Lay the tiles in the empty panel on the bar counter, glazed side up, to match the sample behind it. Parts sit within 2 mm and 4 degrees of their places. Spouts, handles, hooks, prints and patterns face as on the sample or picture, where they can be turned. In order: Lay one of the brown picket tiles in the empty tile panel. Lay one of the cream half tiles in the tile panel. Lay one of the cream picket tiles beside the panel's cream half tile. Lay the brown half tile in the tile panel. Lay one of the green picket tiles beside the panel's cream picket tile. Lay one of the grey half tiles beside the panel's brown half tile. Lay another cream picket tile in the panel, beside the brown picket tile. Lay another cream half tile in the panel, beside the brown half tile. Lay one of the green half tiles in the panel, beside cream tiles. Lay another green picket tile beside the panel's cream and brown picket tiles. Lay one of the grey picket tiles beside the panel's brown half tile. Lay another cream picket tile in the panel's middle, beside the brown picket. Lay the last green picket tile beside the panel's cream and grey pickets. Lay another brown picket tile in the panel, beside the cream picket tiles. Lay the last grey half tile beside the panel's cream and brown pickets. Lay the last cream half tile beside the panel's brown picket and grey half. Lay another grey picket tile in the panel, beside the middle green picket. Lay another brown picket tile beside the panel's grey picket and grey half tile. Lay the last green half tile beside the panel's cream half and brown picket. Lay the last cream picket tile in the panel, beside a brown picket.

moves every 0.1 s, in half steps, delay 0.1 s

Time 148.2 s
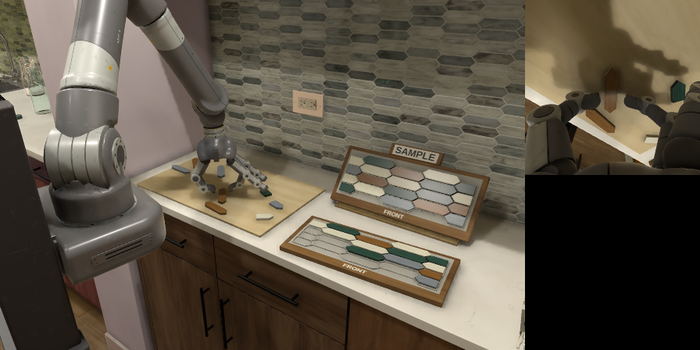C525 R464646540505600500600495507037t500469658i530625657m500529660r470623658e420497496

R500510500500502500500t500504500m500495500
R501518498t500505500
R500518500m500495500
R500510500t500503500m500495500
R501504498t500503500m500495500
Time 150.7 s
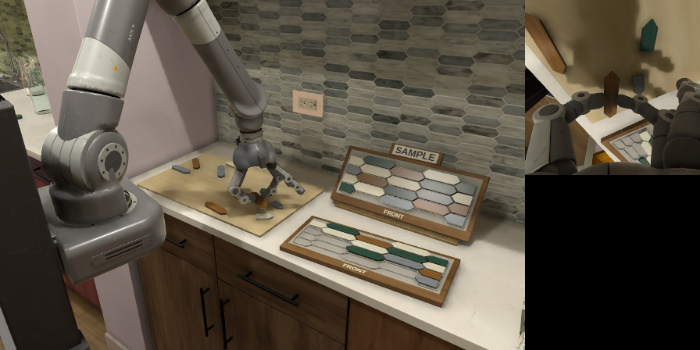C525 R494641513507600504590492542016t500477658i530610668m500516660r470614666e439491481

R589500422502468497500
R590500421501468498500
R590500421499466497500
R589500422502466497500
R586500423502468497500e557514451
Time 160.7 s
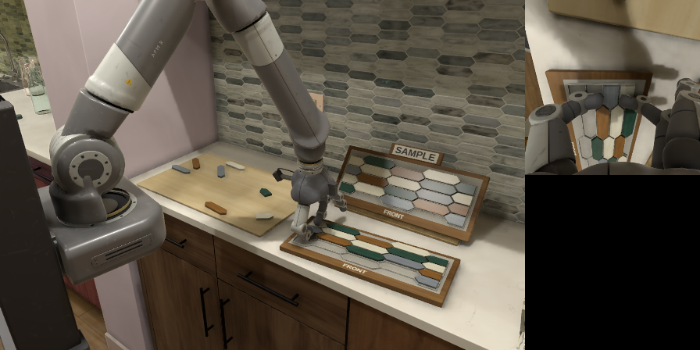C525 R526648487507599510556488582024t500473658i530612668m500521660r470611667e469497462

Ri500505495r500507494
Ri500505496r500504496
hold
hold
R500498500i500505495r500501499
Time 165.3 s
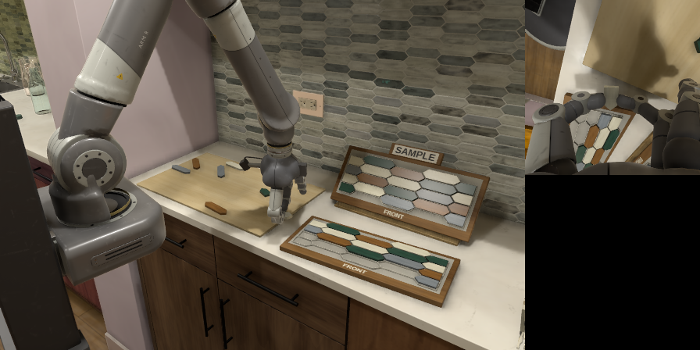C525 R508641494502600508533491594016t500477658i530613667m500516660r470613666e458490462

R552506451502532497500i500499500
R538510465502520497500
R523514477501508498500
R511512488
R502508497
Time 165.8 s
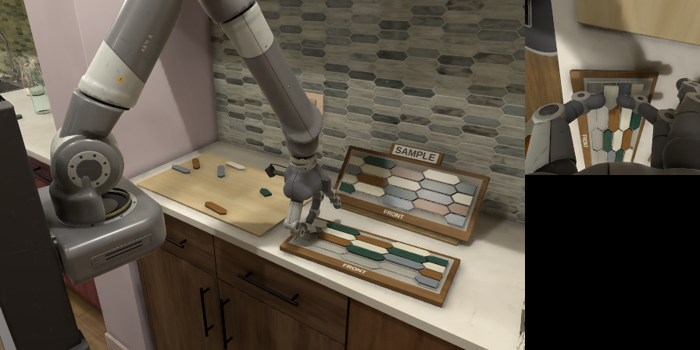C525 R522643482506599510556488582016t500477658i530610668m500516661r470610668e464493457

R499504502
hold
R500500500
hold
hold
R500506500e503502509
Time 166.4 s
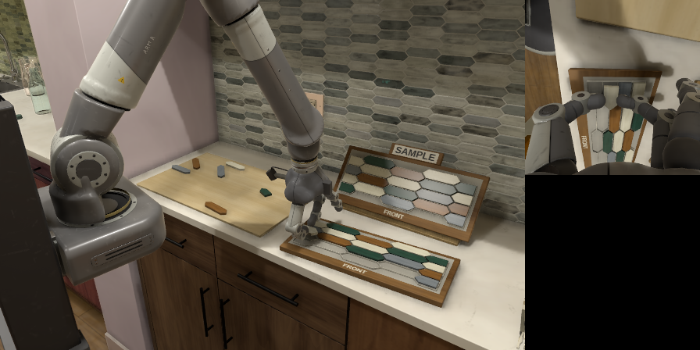C525 R522644481507599510555488582016t500477658i530610668m500516661r470610668e465493457

R498514499
R500514500
R500510500
R500508500
hold
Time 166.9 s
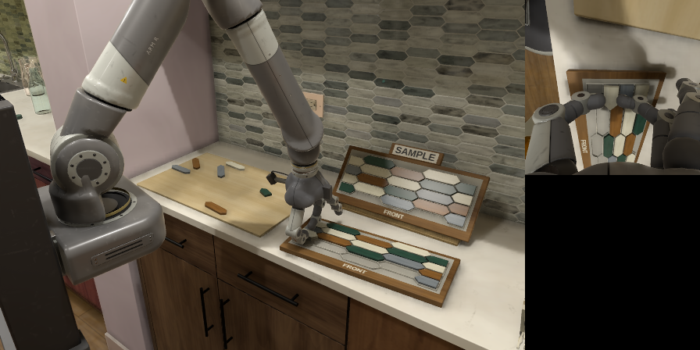C525 R522647481507599510555488582016t500477658i530610668m500516661r470610668e467495459

R500502500
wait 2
Rt500501500m500498499
Rt500501500m500499500
Rt500498500m500502500
Rt500497500m500503500
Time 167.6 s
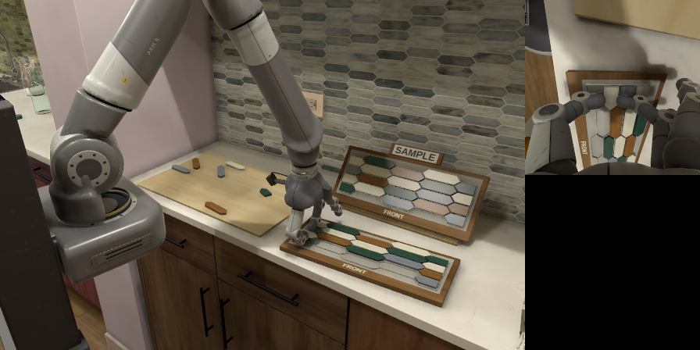C525 R522648481507599510555488582016t500477658i530610668m500516661r470610668e467495459

Rt500495500m500505500
Rt500490500i500506496m500512500r500506496
Rt500494500i500510493r500510493
Ri500511492m500508499r500511492
Ri500508493r500508494
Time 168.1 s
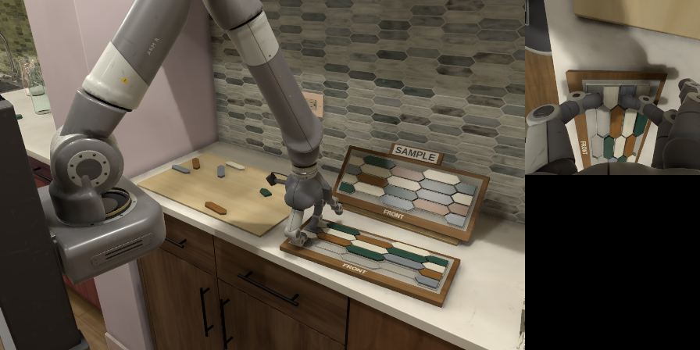C525 R522648481507599510555488582034t500469658i530615665m500526661r470616664e467495459

Ri500505496m500501500r500504496
Ri500503497
Ri500502498r500502498
R500498500i500501499m500499500
R500496500t500501500r500501499
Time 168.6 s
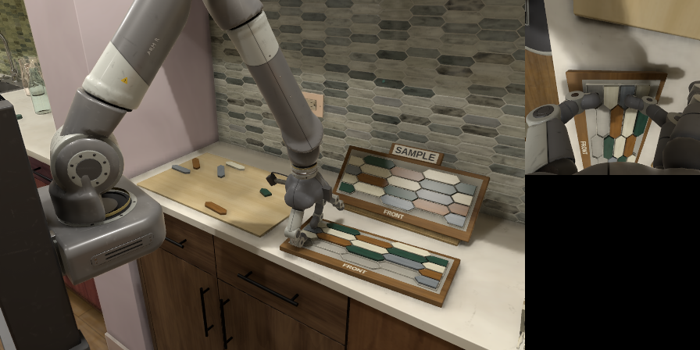C525 R522648481507599510555488582038t500468658i530623657m500530660r470624658e467495459

R498492503500502500500
R494484508
R484478523500506500500
R471476546499512502500
R457480570499516502500
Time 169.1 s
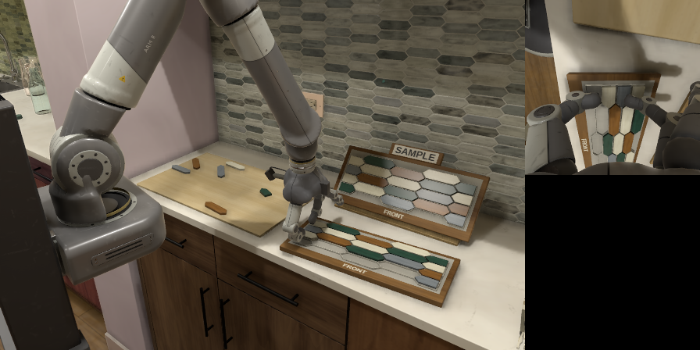C525 R520644484507599510558488581037t500469658i530625657m500529660r470624657e464493460

R444486590497522501500
R438490598497524501500
R436496602499524502500
R438500603499526502500
R436500606499526502500
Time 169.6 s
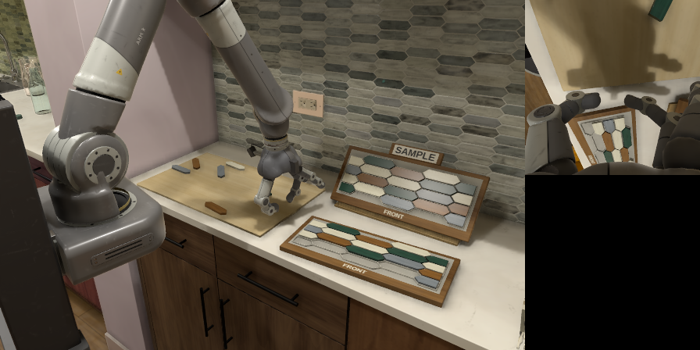C525 R507641505508599507571490569036t500469658i530625657m500529660r470624657e450491475

R432500608499526502500
R433500607499526502500
R435500608499526502500
R435500608501526503500
R435500608501526503500e444532554
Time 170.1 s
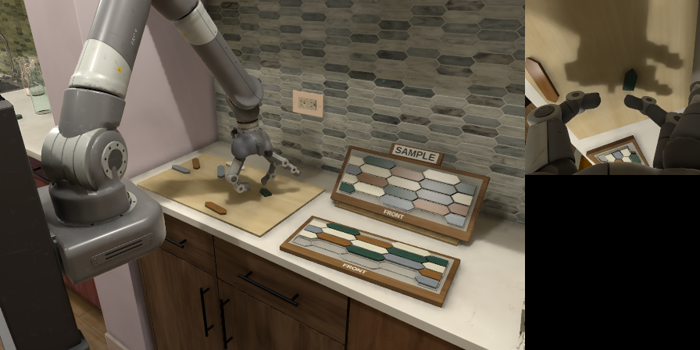C525 R487641538507600503588492546036t500469658i530625657m500529660r470625657e435496492

R434500605500526500500
R433500607500526500500
R435500608501526503500
R441506598501524503500
R449518584502520501500
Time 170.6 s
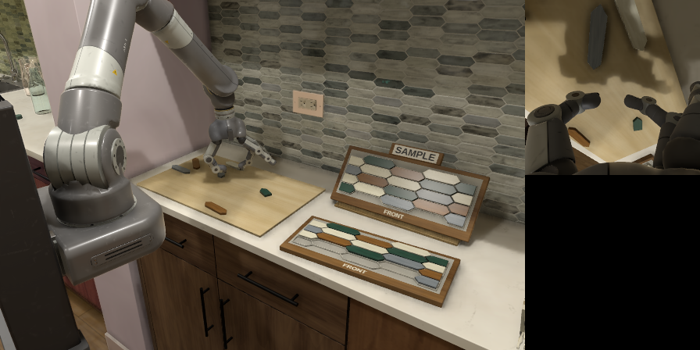C525 R468641568506600501597494522036t500469658i530624657m500529660r470625657e420507507

R460524562502514501500
R475520541502506501500
R488514521
R496508507
hold
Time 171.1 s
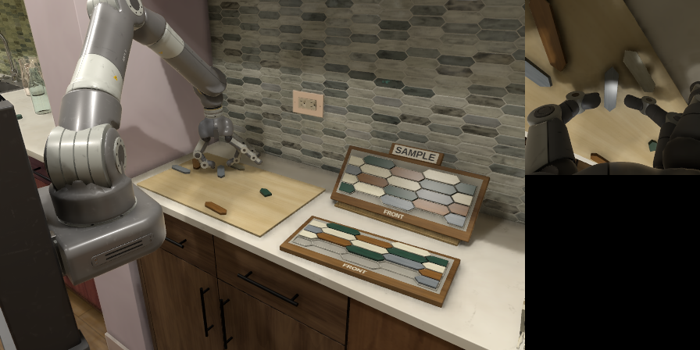C525 R459646583505600500599495511036t500469658i530624657m500529660r470625657e415517515

hold
hold
R500510500502502501500t500505500m500495500
R500520500
R503518499m500495500
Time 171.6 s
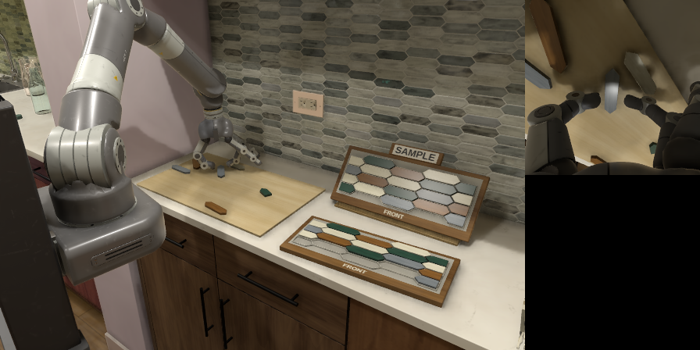C525 R458647584505600501599495510035t500470658i530624657m500528660r470625657e415518516

R500510500t500503500m500495500
Rt500503500m500495500
R500500500m500495500
Rt500504499m500495500
Rt500504499m500495500
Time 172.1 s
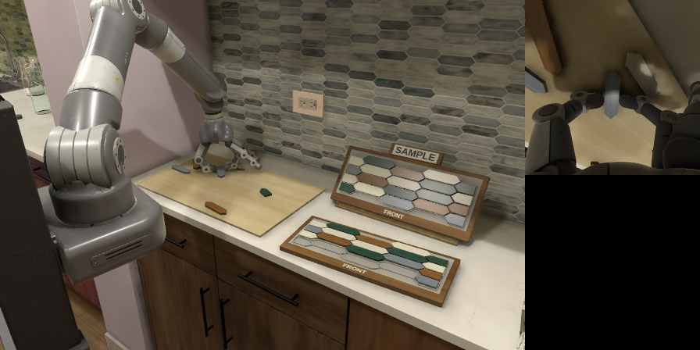C525 R459650584505600501599495510021t500475659i530624657m500520660r470625657e416519517

Rt500504500m500495500
Rt500499499m500499499
Rt500501499i500497503m500497498r500496504
Ri500495504r500494505
R500498500t500502499i500493505m500496498r500493506
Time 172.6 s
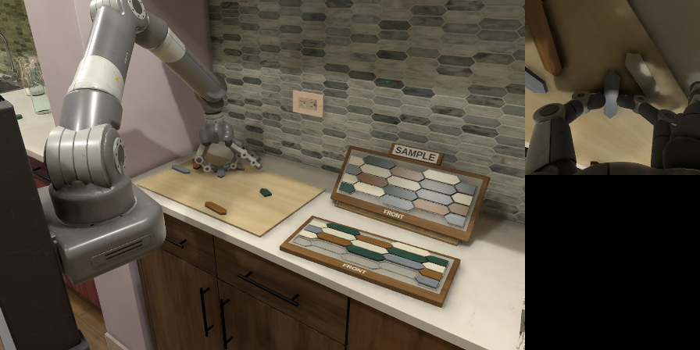C525 R459650584505600501599495510016t500477658i530624657m500517660r470624657e416519516

R501494498i500493506r500493506
R502486497r500493505
R507480490i500496504r500496503
R518478473498496499500i500494504
R529476457498490499500i500497502r500497502
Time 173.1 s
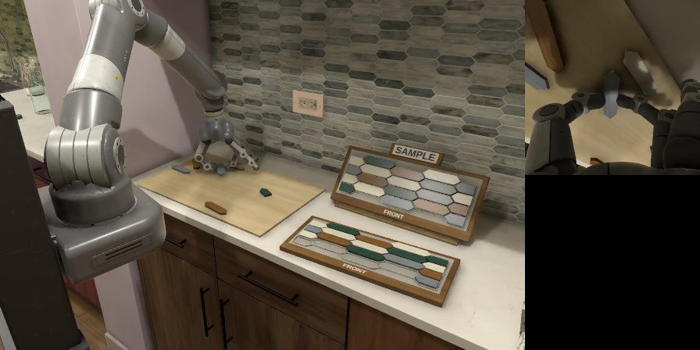C525 R459647583505600501599495510016t500477658i530616664m500516660r470613666e416517515

R545474436500486500500
R558478418500484500500i500499501r500498501
R565484407500482500500
R569492402499482497500
R571498398499482497500
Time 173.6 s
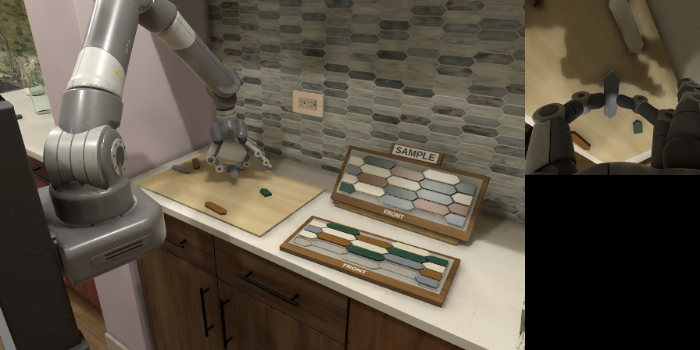C525 R473641564506600502597494524016t500477658i530612667m500516660r470611668e424505505

R571498398498480499500
R571498398498480499500i500501499r500499501
R571500398500480500500
R571500398501480498500e549482456
R571500398499480497500i500499500
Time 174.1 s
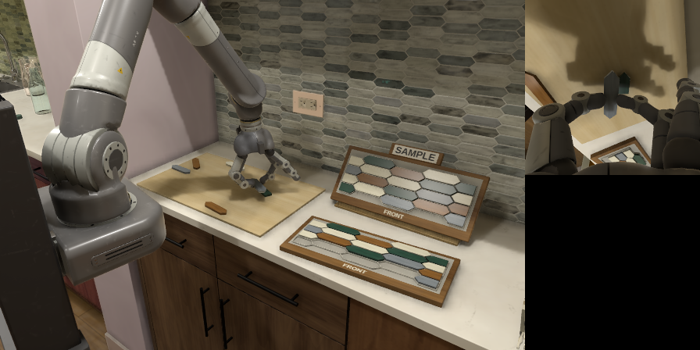C525 R492641535507600503590493542016t500477658i530611667m500516660r470611668e438497491

R571500398499482497500
R571500398500482500500
R571500398500480500500
R573500399499480497500
R571498398499480497500
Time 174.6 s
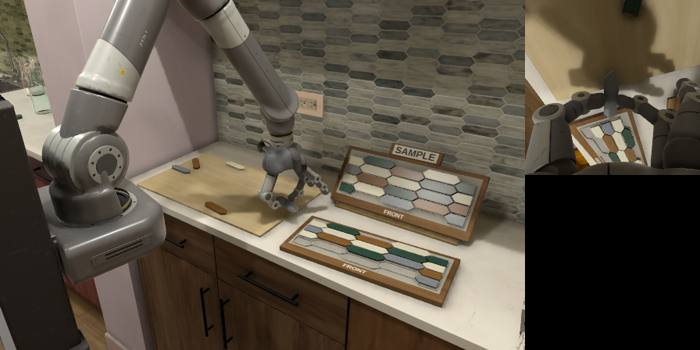C525 R512641507507600505581491559016t500477658i530610668m500516660r470610668e453494477

R571498398501480498500
R571500398501480498500
R571500398501480498500
R571500398501482498500
R570500400501482498500
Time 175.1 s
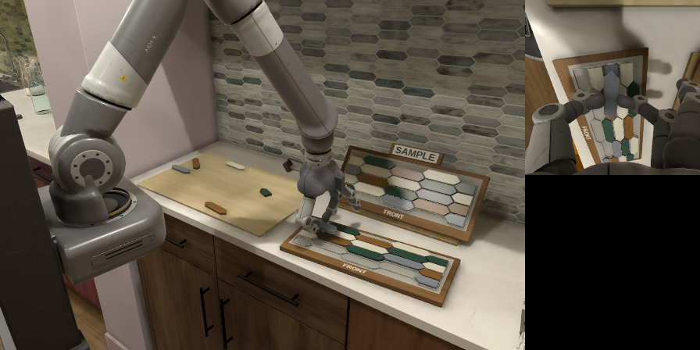C525 R532641479507599508567489573016t500477658i530610668m500516660r470610668e467495460

R562502412501482498500
R551506428501486498500
R535510451500492500500
R521514468
R510512485
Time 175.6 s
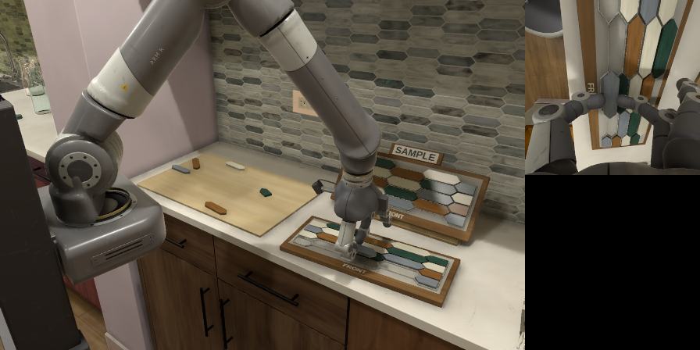C525 R548642456506599510556488582016t500477658i530610668m500516660r470610668e477500446

R502508497
hold
R499500502
R500500500
hold
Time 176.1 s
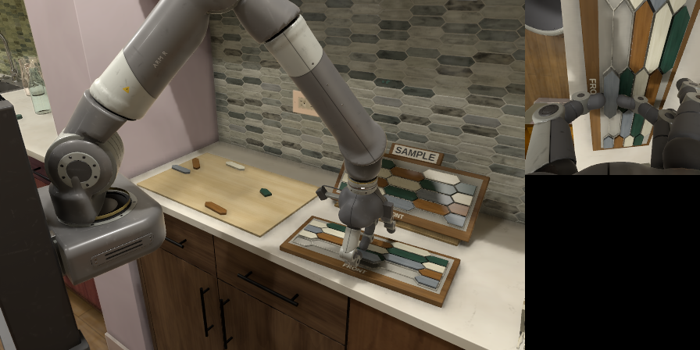C525 R549644455507599510556488582016t500477658i530610668m500516660r470610668e479501446

hold
R499506502501498498500
R499512502e505506503
R500512500
R500510500
R500508500
